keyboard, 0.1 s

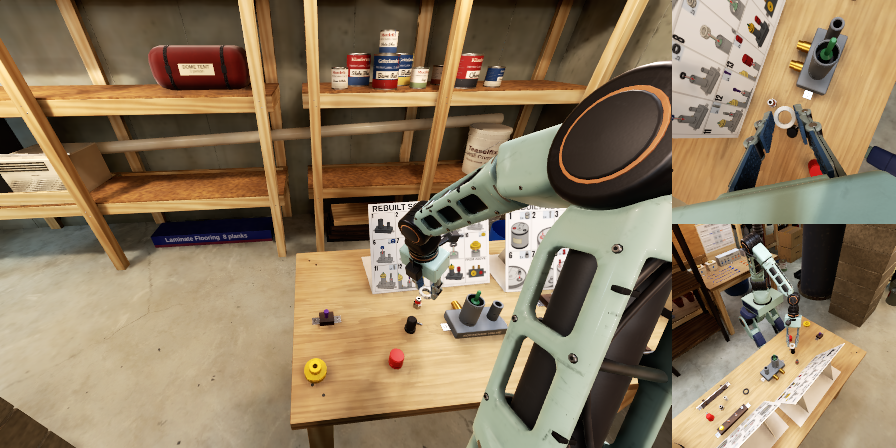R 248 546 506, 29 92 25, 66 0 -76, 36. Base. Camera 697, 0 56 83, 100 0 0

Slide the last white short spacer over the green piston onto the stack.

> d21 r13 s3 e2 x36
